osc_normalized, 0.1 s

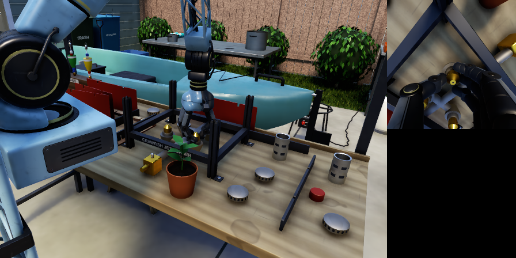R 575 23 92, 0 0 -100, -84 54 0, 23, tips 0 -21 174, 30 12 174, 0 25 178, -30 12 174. Base. Camera -96 -614 544, 65 63 -42, 71 -71 3

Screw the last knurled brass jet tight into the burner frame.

[0.002, -0.004, 0.001, 0.003, 0.003, -0.327, 0.89, 0.000, 0.000, 0.000, 0.000, 0.000, 0.000, 0.000, 0.000, 0.000, 0.000, 0.000, 0.000, 0.000, 0.000, 0.000]
